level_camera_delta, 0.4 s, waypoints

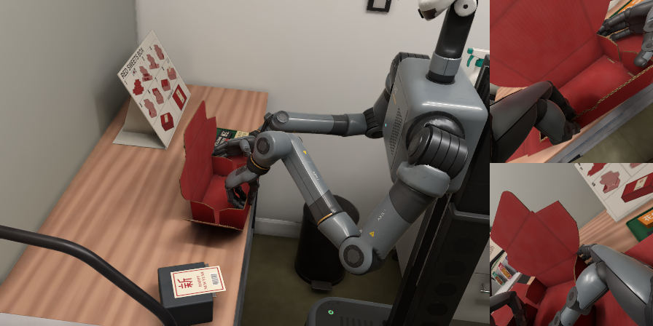R 5 867 1262, -19 19 -96, -97 11 21, 96, tips 19 -24 116, 31 120 115, 6 120 117, -19 119 113. L 49 880 1096, 19 98 -2, 97 -19 -17, 0, tips 16 -29 123, 23 -42 121, 6 -42 121, -13 -48 121. Base. Camera 931, 3 56 82, 100 -6 0

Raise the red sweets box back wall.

R501507499501500503499t497498499i500498501m500500500r500500500 L500507500500500500500t500501500i500499500m500499500r500498500 B500500500
